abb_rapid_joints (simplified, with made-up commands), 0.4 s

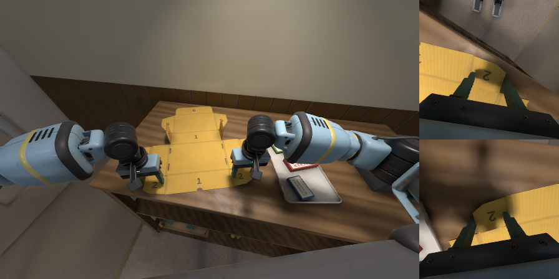R joints 100 42 -82 114 77 -89 70, 453 -165 22, 0 5 -100, 0 100 5, 60. L joints 110 42 -93 113 83 -82 71, 456 164 26, -1 -5 -100, 0 100 -5, 60. Torso joints 395. Base. Head -7 46. Camera 199 -10 480, 69 -8 -72, -12 -99 0
T_ROB_R: MoveAbsJ [99.9,42.2,-82.0,113.6,77.1,-88.9,70.0], v10, fine, tool0;
T_ROB_R: g_MoveTo 60.0;
T_ROB_L: MoveAbsJ [109.9,42.3,-93.4,112.7,82.6,-81.7,71.0], v10, fine, tool0;
T_ROB_L: g_MoveTo 59.6;
Set_torso [395.5];
Set_base [0.0,0.0,0.0];
Set_head [-6.8,45.8];

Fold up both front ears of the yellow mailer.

T_ROB_R: MoveAbsJ [102.6,40.3,-77.6,114.4,82.7,-88.5,71.9], v150, fine, tool0;
T_ROB_R: g_MoveTo 48.3;
T_ROB_L: MoveAbsJ [112.9,41.1,-89.4,112.9,89.1,-80.6,71.3], v150, fine, tool0;
T_ROB_L: g_MoveTo 47.9;
Set_base [-0.2,0.0,0.0];
